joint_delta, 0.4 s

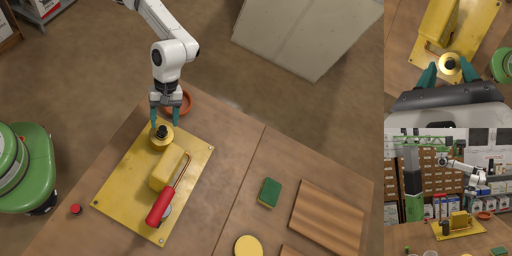R joints -19 76 90 91 -87 -68 -151, 742 -334 154, -7 -41 -91, -99 16 0, 58. Torso joints 554. Camera 571 -714 897, 30 40 -87, 94 -30 18

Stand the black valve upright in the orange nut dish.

R501500500500501500499497
